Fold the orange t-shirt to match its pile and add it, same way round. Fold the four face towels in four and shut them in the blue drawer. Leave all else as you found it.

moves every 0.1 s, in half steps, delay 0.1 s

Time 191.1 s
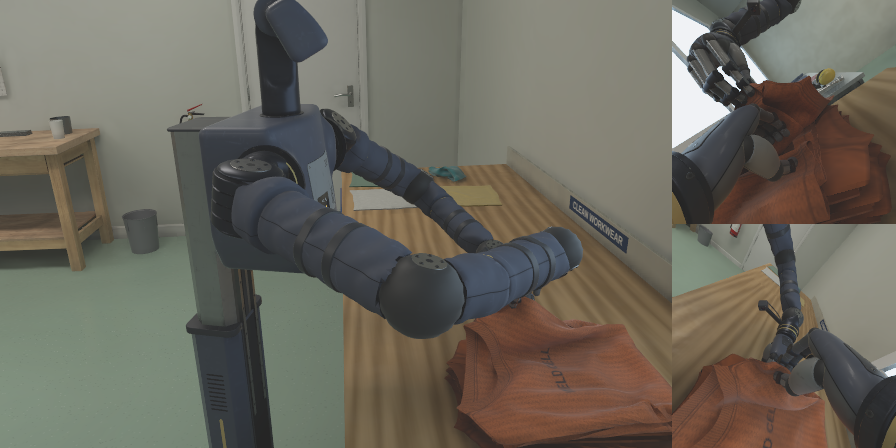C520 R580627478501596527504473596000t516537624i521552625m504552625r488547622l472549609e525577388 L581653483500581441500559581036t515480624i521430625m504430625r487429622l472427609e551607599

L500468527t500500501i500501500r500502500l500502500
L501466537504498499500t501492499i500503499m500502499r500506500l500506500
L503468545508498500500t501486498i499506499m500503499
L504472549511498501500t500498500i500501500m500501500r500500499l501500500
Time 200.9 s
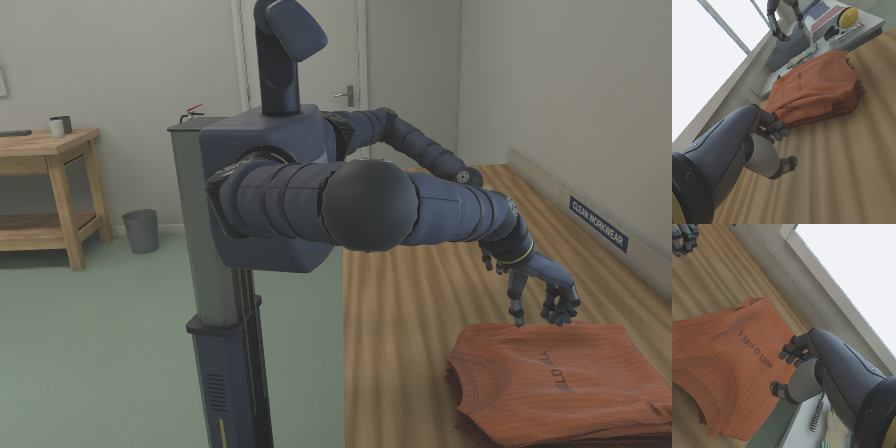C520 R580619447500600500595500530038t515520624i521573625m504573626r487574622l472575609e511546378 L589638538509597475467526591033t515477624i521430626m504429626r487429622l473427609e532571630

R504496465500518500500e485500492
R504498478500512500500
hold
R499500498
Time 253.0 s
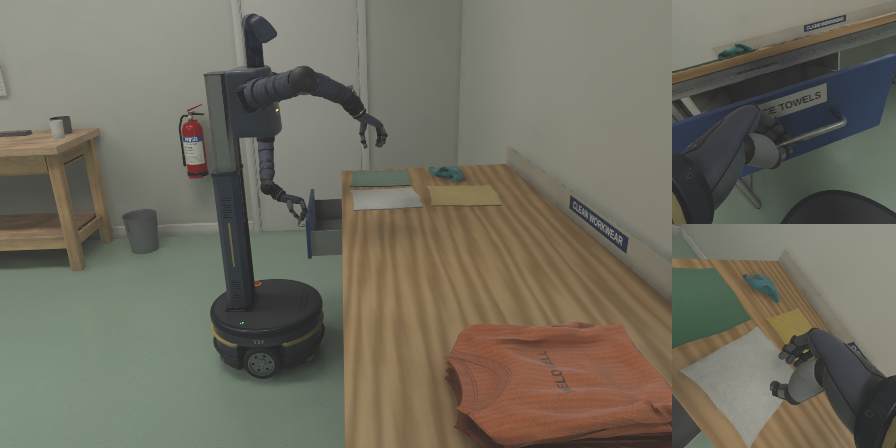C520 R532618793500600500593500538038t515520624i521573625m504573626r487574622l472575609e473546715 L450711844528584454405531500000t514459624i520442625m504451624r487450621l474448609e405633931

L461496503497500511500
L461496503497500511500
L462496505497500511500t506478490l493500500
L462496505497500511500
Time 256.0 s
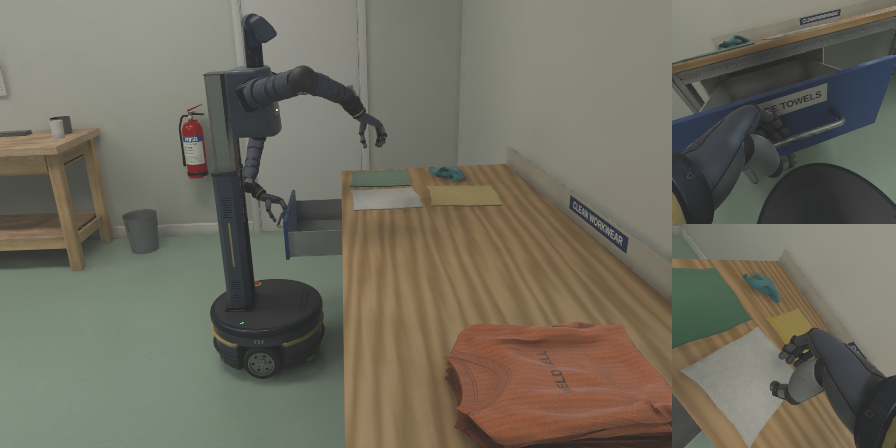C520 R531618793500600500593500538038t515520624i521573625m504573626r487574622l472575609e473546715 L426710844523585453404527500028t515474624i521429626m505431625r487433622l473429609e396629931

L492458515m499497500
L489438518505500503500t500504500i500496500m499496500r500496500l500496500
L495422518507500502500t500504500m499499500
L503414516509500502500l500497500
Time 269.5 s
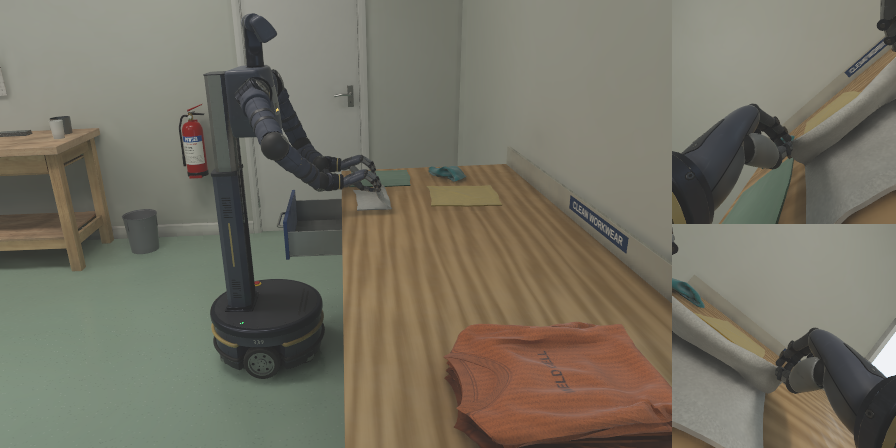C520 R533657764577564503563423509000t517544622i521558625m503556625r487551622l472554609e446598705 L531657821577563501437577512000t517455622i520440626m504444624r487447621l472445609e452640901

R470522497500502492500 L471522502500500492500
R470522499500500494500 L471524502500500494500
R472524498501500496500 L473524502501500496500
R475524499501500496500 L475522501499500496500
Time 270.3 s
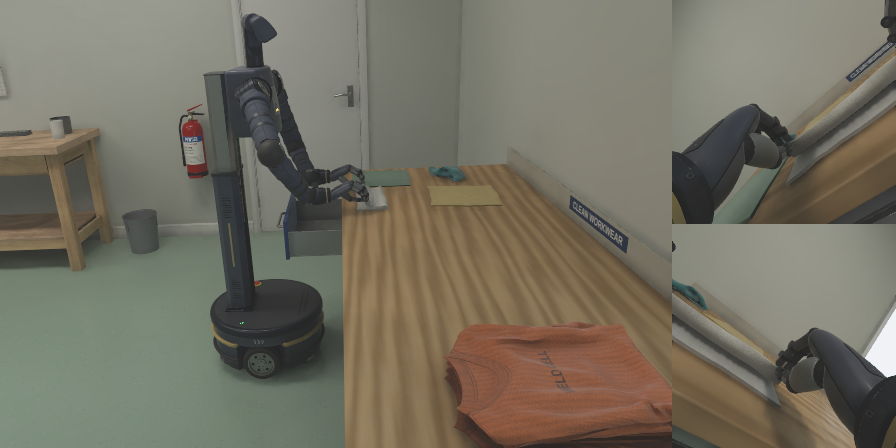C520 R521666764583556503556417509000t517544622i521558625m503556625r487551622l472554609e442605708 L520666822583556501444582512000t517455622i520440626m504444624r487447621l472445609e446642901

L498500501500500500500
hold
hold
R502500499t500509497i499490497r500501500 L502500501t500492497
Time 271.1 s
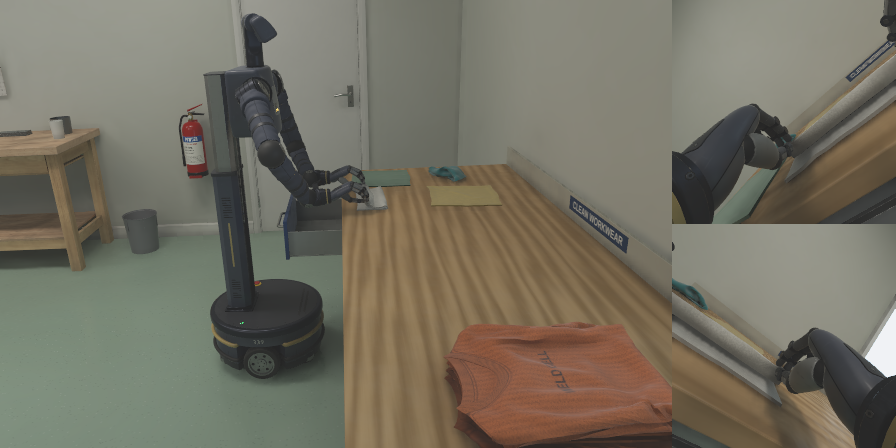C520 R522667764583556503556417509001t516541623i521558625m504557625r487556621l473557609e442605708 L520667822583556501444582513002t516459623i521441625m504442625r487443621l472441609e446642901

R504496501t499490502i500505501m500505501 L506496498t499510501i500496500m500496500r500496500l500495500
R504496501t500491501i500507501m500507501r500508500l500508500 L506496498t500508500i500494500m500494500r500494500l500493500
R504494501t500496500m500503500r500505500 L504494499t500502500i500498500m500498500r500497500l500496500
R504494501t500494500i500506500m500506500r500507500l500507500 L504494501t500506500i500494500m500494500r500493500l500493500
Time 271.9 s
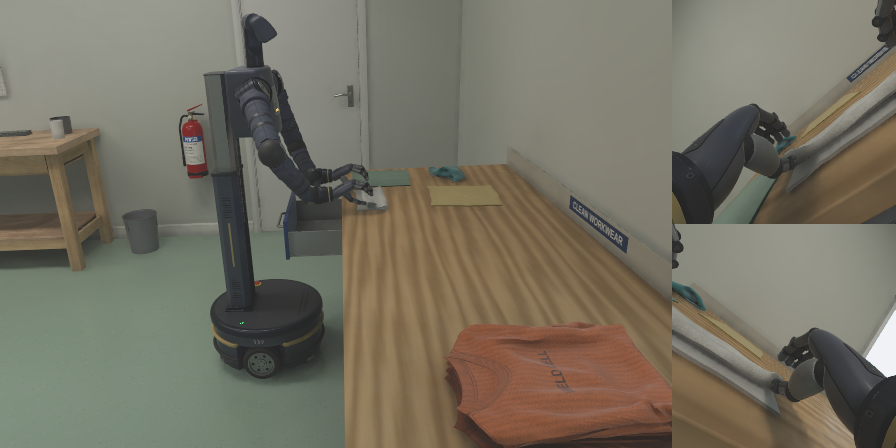C520 R524665764583556503556417509032t515523625i521571626m504571625r487571621l472574610e443604708 L522665821583556501444582513033t515477625i521429625m504429625r487428621l472426609e447642901

hold
R500498500
hold
Rt500497500i500503500m500503500r500503500l500503500 Lt500503500i500497500m500497500r500497500l500497500
R494496500t500494500i500506500m500506500r500506500l500506500 L494496500t500506500i500494500m500494500r500494500l500494500
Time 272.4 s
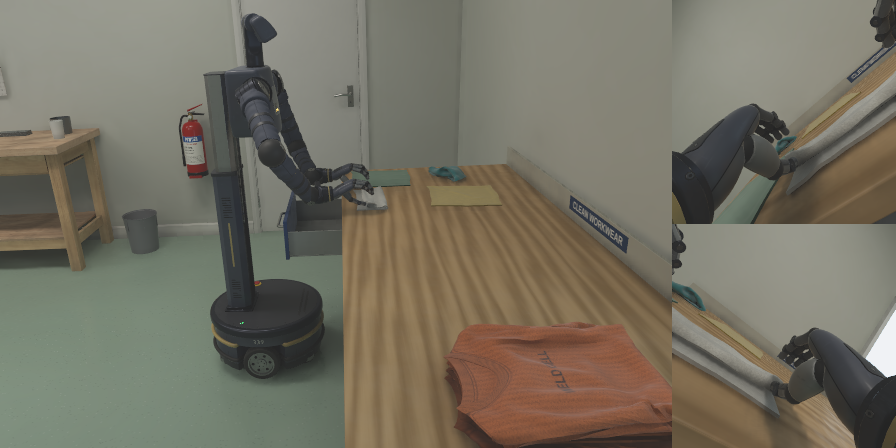C520 R524664764583556503556417509037t515520625i521573626m504573625r487574621l472576609e443604708 L523664821583556501444582513038t515480625i521427625m504427625r487426621l472424609e447642901

R487490500t500497500i500502500m500503500r500502500l500502500 L487490500t500503500i500497500m500497500r500498500l500497500
R485484500499500504500t500491500i500509500m500509500r500509500l500508500 L485484500500502506500t500509500i500491500m500491500r500491500l500491500e501498510
R488480502500498513500t500484500i500516500m500516500r500516500l500513498 L488480502500502513500t500516500i500484500m500484500r500484500l500486498
R495476504500496521500t500479500i500519500m500521500r500518500l500518495e496460478 L496476499499504519500t500521500i500482500m500480500r500480500l500482495
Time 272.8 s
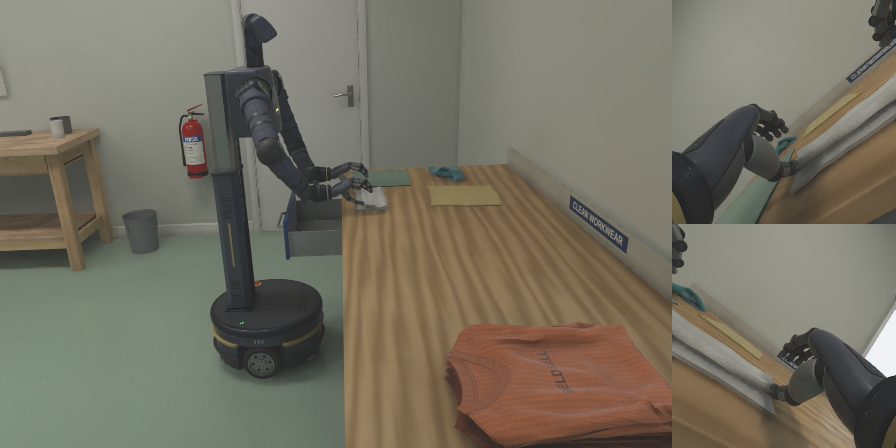C520 R522662764582557503557418509048t515515625i521578626m504578625r487579622l472581610e441603706 L521663821582557501443581513048t515485625i521421626m504421625r487421621l472418610e447642902

R500476506497496526500i500515500r500514500l500512496e497456478 L499476496502506527500i500486500r500485500
R502478508497494530500r500508500l500507497e496458480 L502476493500508529500i500492500m500493500r500493500
R503480510497494532500l500502499e497458482 L504478493499508530500i500497500
R503480511499494530500 L503482491501506531500
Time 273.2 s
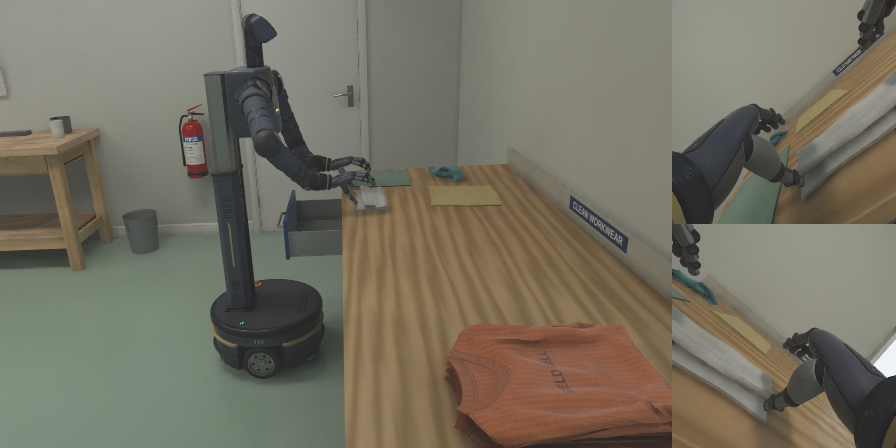C520 R521658765570572504571430512089t515495625i521599626m504599626r487598622l472599605e441594702 L520658820570571498430569516089t515505625i521401626m504402625r487401622l473403606e447642904

R504482513499494530500 L503484491501506531500
R504488513497494530500 L503488491500508529500
R503490511497494530500 L503490491500508529500
R503494511495494531500 L503494491503506530500
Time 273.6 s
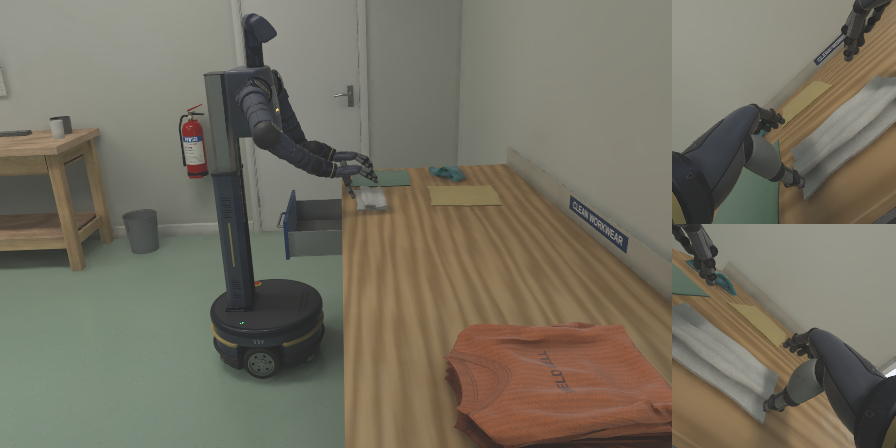C520 R521655768551586505584449517090t515494625i521599626m504599625r487600622l473597606e441587700 L520655818552585495417552520090t515506625i521401626m504401625r487400622l473402606e451640903

R503496511492492530500 L505496490507506529500
R505498511492492530500 L507498489511508528500e539486478
R507500510492492528500 L510498491511508528500e541484477
R509500510490492528500 L512500490511506528500e538484472
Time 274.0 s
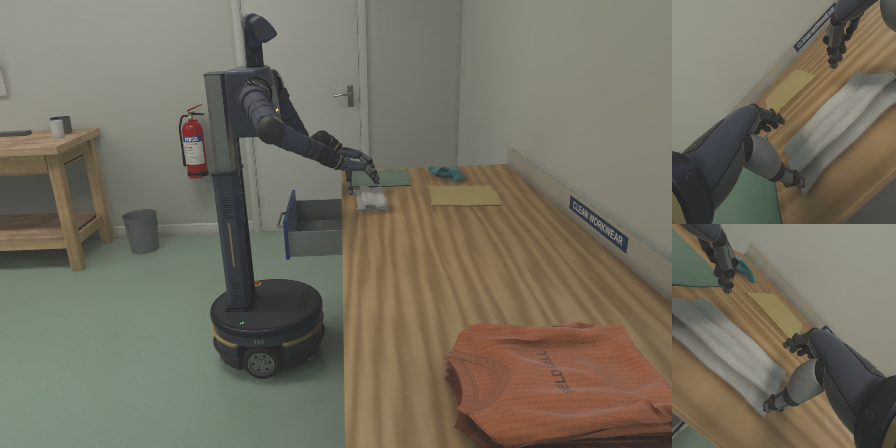C520 R521655770531595502592470524090t515494625i521599626m504599625r487600622l473597606e446583700 L520655816531595497409531526090t515506625i521401626m504401625r487400622l473402606e458638899

R509500510490492528500 L512500490511506528500
R509502510490492528500 L512502490512506528500
R507504510490490528500 L514504490512508528500
R509504510492492528500 L514504492510508526500
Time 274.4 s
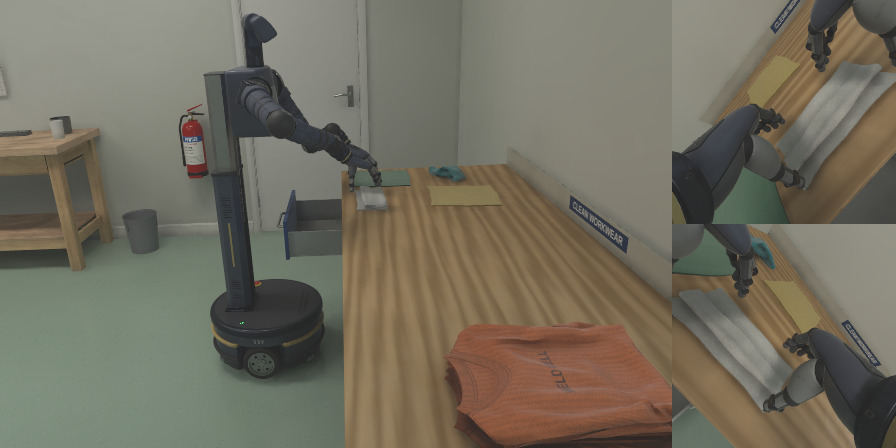C520 R523655772510599496595491531090t515494625i521599626m504599625r487600622l473597606e454579702 L522655814510599504406509533090t515506625i521401626m504401625r487400622l473402606e466635892

R509506508490494524500 L512504492509506522500
R507504508493494517500e534482515 L509504495507504517500
R504502505497496511500 L505500496503502511500
hold
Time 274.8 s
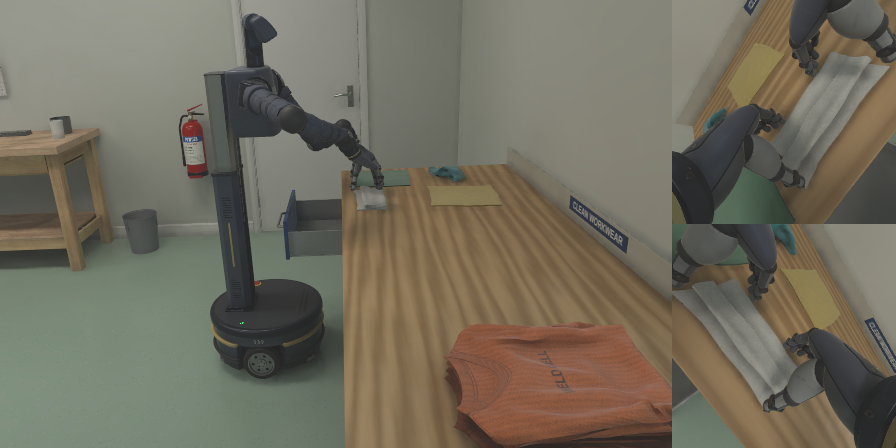C520 R524656773493599490592510537090t515494625i521599626m504599625r487600622l473597606e463575707 L524656813494599510408490537090t515506625i521401626m504401625r487400622l473402606e471631886

L499500498
hold
L500500500
hold
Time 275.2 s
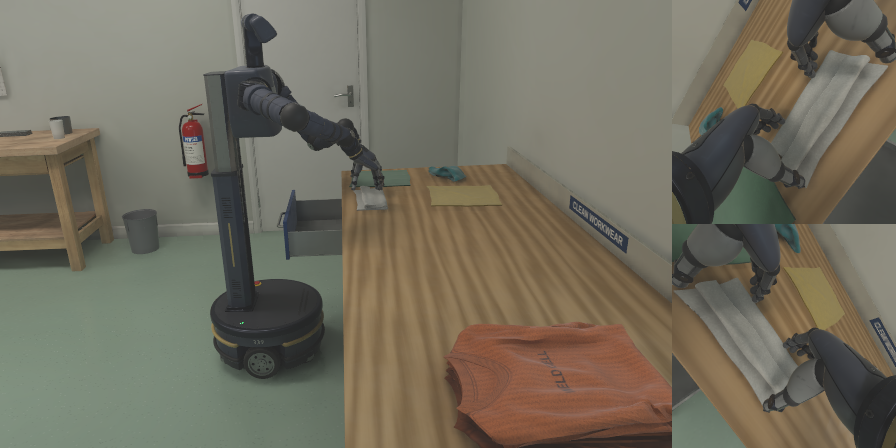C520 R524656774491599489592512537090t515494625i521599626m504599625r487600622l473597606e464575707 L524656812491599511408488537090t515506625i521401626m504401625r487400622l473402606e472631885

R502506499 L501506502
R503516497 L501516504
R503528497 L501530504
R505538494 L502538506
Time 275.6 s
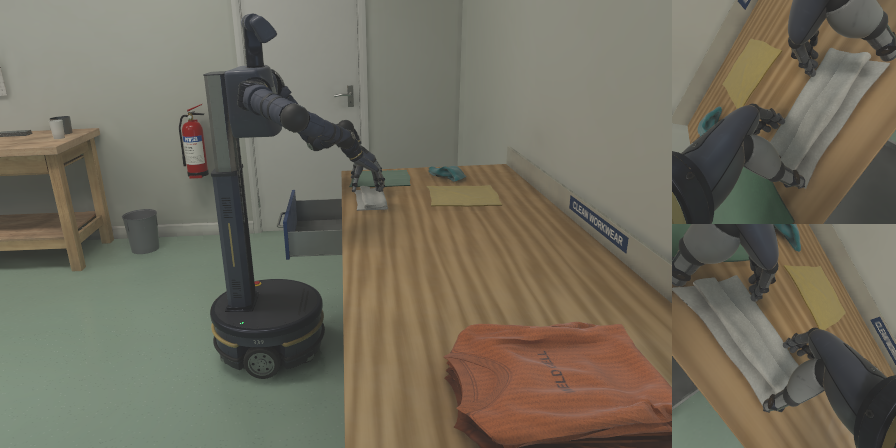C520 R524659773491599489592512537090t515494625i521599626m504599625r487600622l473597606e464576707 L524659813491599511408488537090t515506625i521401626m504401625r487400622l473402606e472631886

R505544494 L500544506
R501542496 L500542506
R499532496 L499532504
R497520497 L497520503
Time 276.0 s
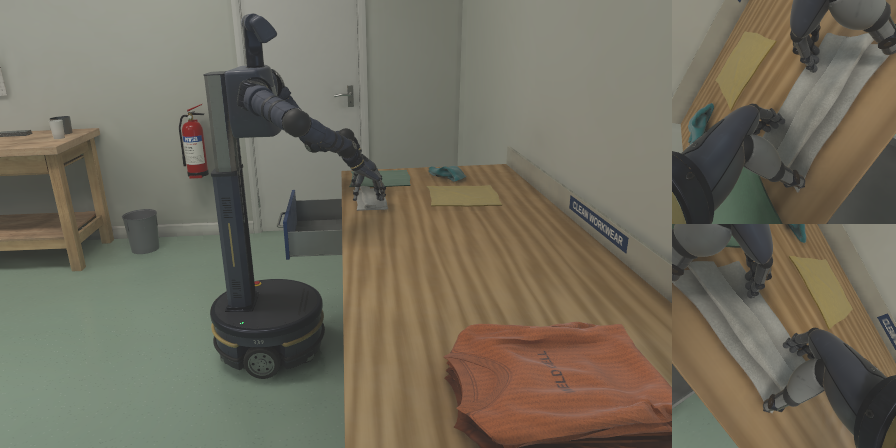C520 R525668772491599489592512537090t515494625i521599626m504599625r487600622l473597606e465580709 L524668814491599511408488537090t515506625i521401626m504401625r487400622l473402606e469633887

R496508499 L494510502
R492502500 L492502502
R485500500i500500499 L486500502
R480500498i500499499 L480500502
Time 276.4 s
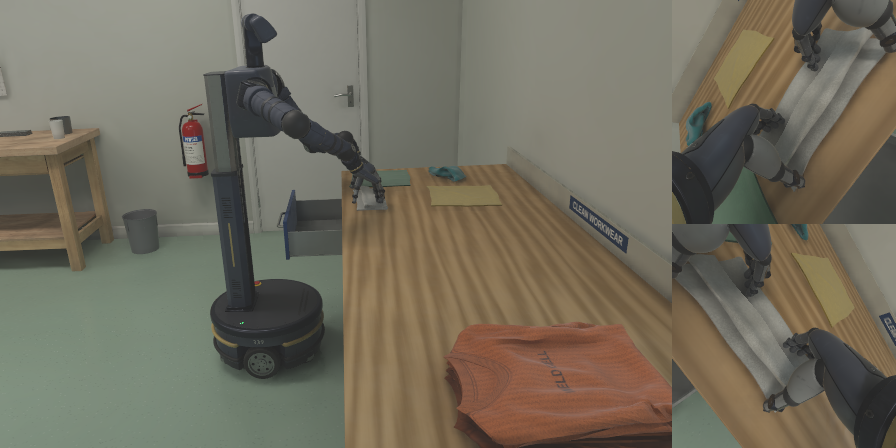C520 R524669772492599490592512537090t515494625i521600626m504599625r487600622l473597606e465581709 L523670814492599511408488537090t515506625i521400626m504401625r487400622l473402606e467634888

R478500496498500501500 L476500503
R476500497 L474500504
R474498497 L475500506e493504511
R474498495 L475498506e495502512
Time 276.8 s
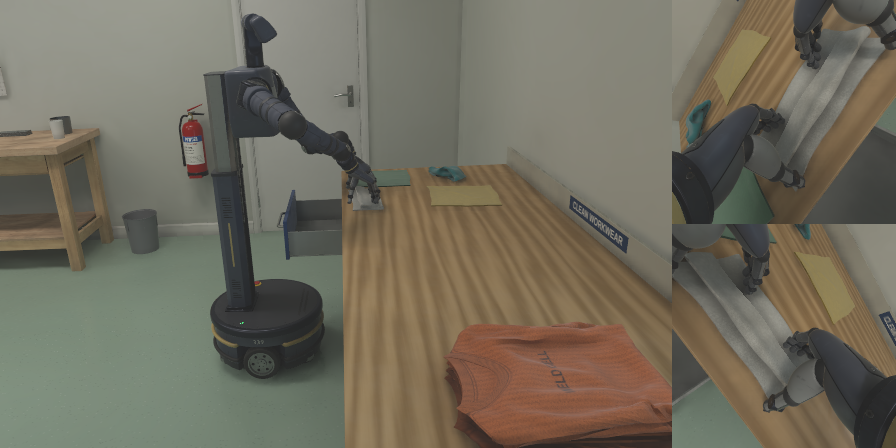C520 R519669771492599489592512537090t515494625i521599625m504600625r487600622l473597606e462581707 L518669815492599511408488537090t515506625i521400626m504401625r487400622l473402606e465636890

R473498494 L475498508i499501500
R473498494 L475498508
R475498493 L475500508
R477500492 L476500509
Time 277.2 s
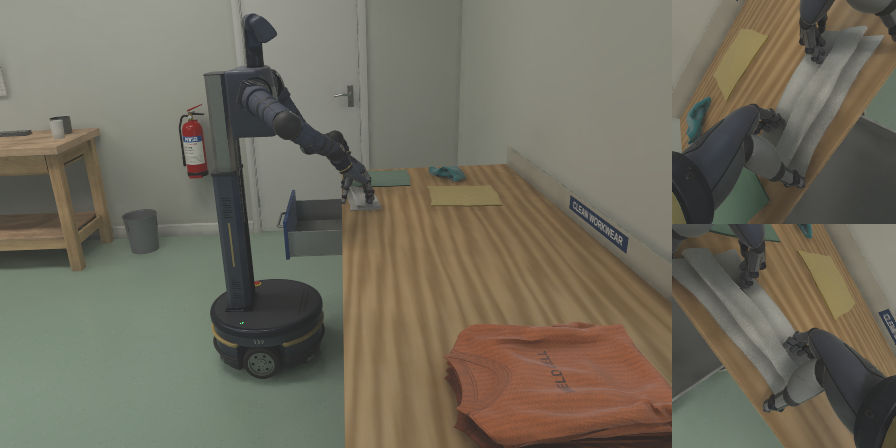C520 R513669770491599489592512537090t515494625i521599625m504600625r487600622l473597606e458581705 L512669816492599511408488537090t515506625i520401626m504401625r487400622l473402606e463637892

R478500490 L476500511i501500500
R476500489 L476500511
R476500489 L479500513
R478500488 L479500515
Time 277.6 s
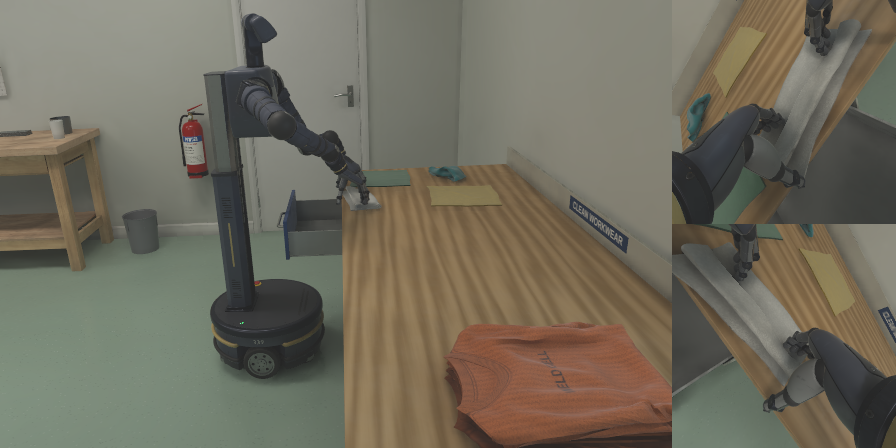C520 R508669767491599489592512537090t515494625i521599625m504600625r487600622l473597606e454580702 L507669818492599511408488537090t515506625i521401625m504401625r487400622l473402606e460638895

R479500485 L477500515
R478502484e483488491 L479500515
R478502484 L480502517
R482500482 L480502518
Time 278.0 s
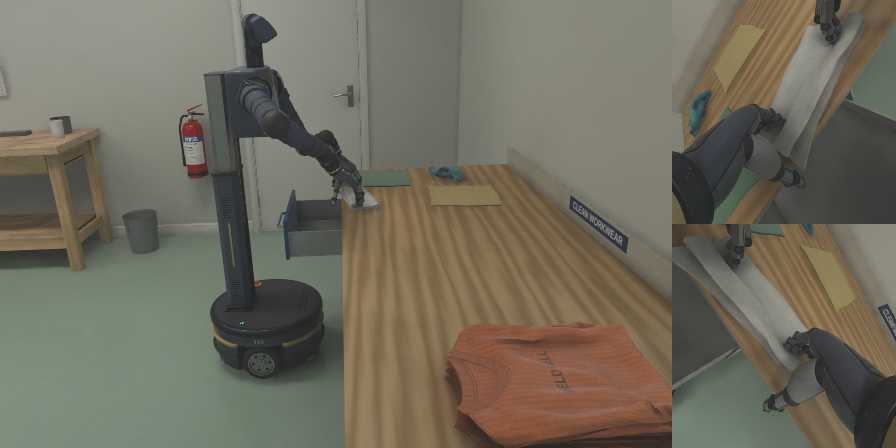C520 R503669764491599489592512537090t515494625i521599625m504600625r487600622l473597606e449579700 L503669822492599511408488537090t515506625i521401625m504401625r487400622l473402606e457639898

R480502483 L480502517
R479502485 L480502517
R476498484 L478498517i499500500
R476496484 L478496517
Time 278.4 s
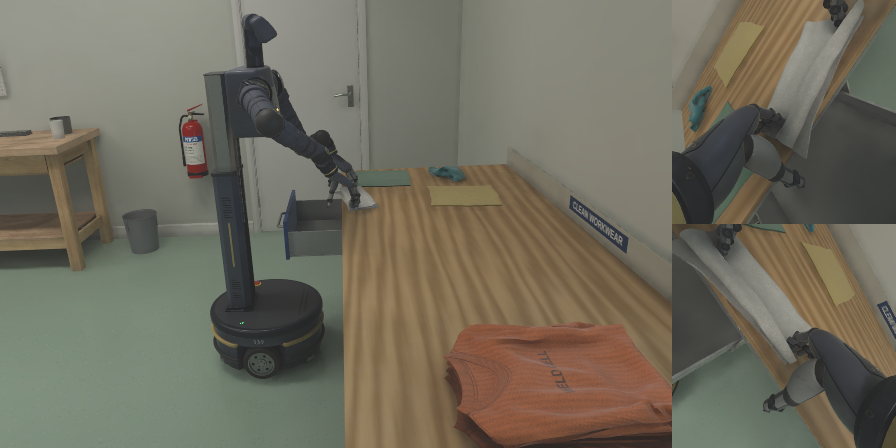C520 R499669761491599489592512537090t515494625i521599625m504600625r487600622l473597606e444577698 L498669825492599511408488537090t515506625i521401625m504401625r487400622l473402606e453640902

R482494489 L483494512
R488490495 L487490506
R495484497 L493484504
R496478499 L495478504
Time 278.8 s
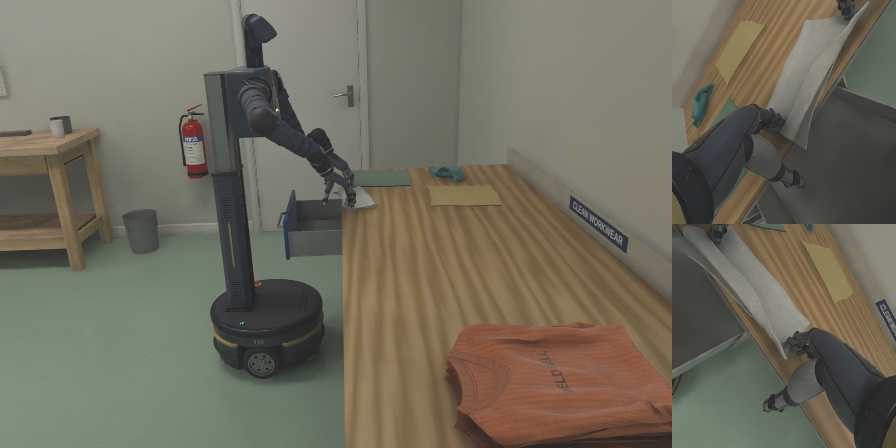C520 R495668758491599489592512537090t515494625i521599625m504600625r487600622l473597606e439576696 L495668828492599511408488537090t515506625i520401625m504401625r487400622l473402606e451640905

R498474499 L496474501
R498474499 L498474501
R498480501 L500480500
R500486500 L500486500
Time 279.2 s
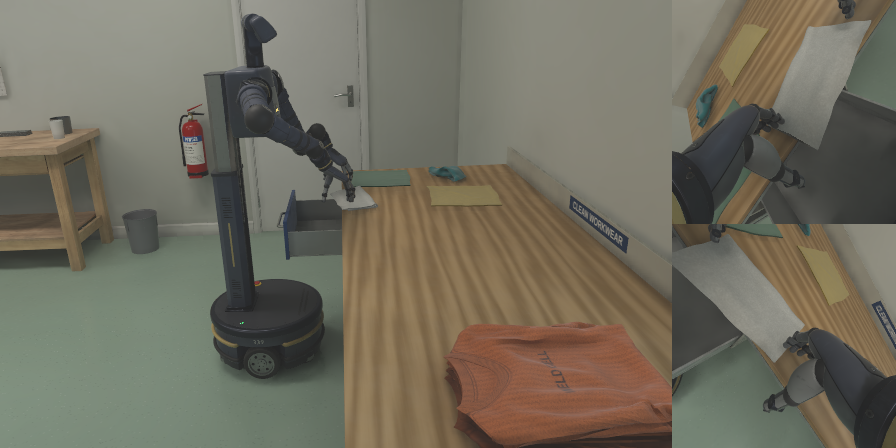C520 R495662758491599489592512537090t515494625i521599625m504600625r487600622l473597606e437573696 L494662828491599511408488537090t515506625i520401625m504401625r487400622l473402605e452640904

hold
R500498500
L500500500
hold
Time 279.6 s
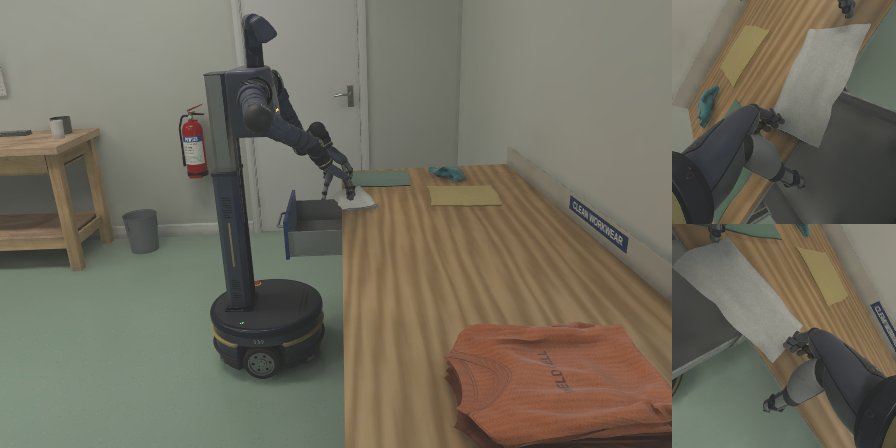C520 R495661758491599489592512537090t515494625i521599625m504600625r487600622l473597606e436573695 L494661828491599511408488537090t515506625i520401625m504401625r487400622l473402605e453640904

hold
hold
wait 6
R505500503 L504500499
R511500507 L507502496
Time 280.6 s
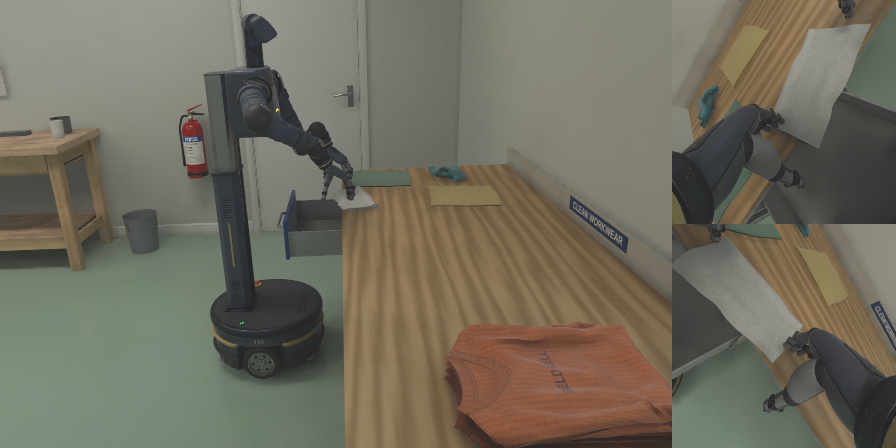C520 R495661758491599489592512537090t515494625i521599625m504600625r487600622l473597606e436573695 L494661828491599511408488537090t515506625i520401625m504401625r487400622l473402605e453640904

R521502513 L513504494
R530504516 L517508493
R532506517 L520510490
R533508519 L518512490e513494494
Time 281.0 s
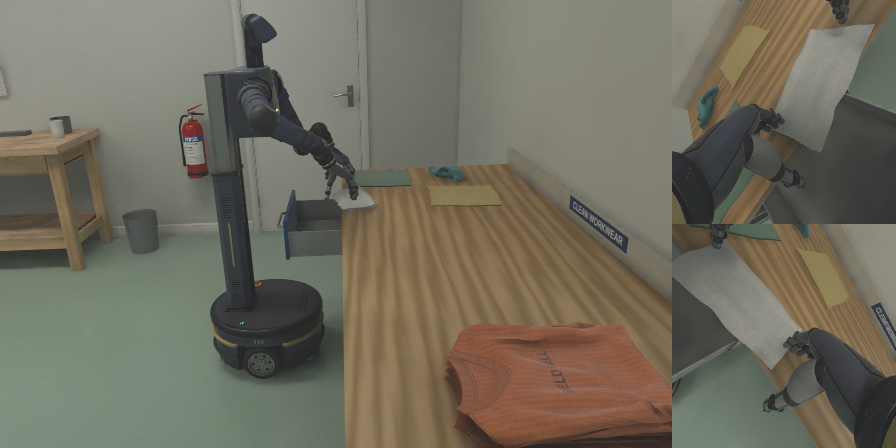C520 R499661761491599489592512537090t515494625i521599625m504600625r487600622l473597606e441574697 L497662827491599511408488537090t515506625i520401625m504401625r487400622l473402605e454640902

R530512516 L516514491
R525512515 L515516493
R521514515 L511518495
R521518513 L507518496
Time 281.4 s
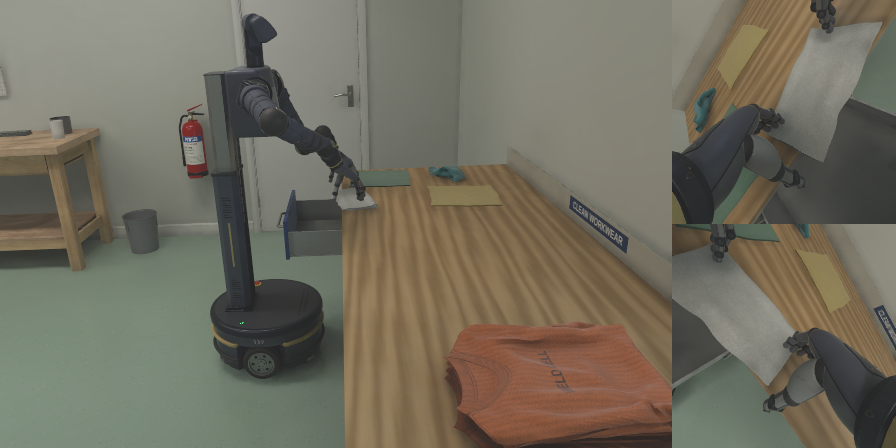C520 R505664764491599489592513537090t515494625i521599625m504600625r487600622l473597606e448577699 L500665825491599511408488537090t515506625i520401625m504401625r487400622l473402605e456639901

R516522510 L503518497
R511524507 L504518499
R507520504e515506508 L502514499
R505514503 L502510499
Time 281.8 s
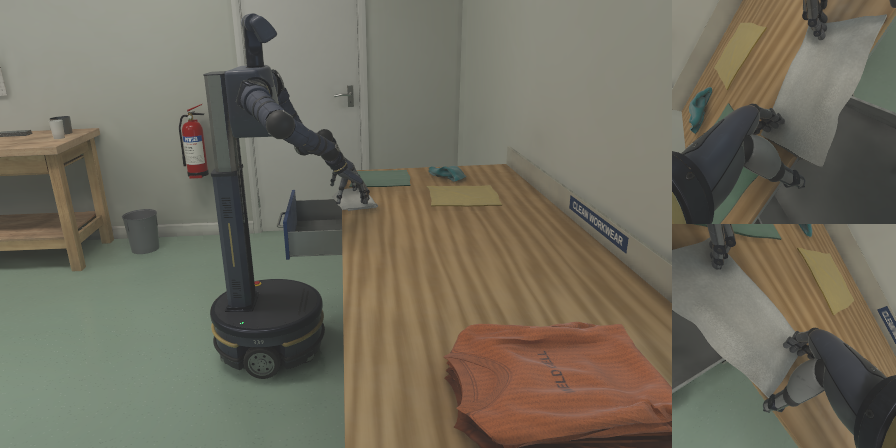C520 R509669767491599489592513537090t515494625i521599625m504600625r487600622l473597606e453580702 L502669824491599511408488537090t515506625i520401625m504401625r487400622l473402605e455639901

R504506501 L504506501i501500500
R504504499i500501501 L511504501
R508504500 L521504500m500499500
R515502500 L529504500
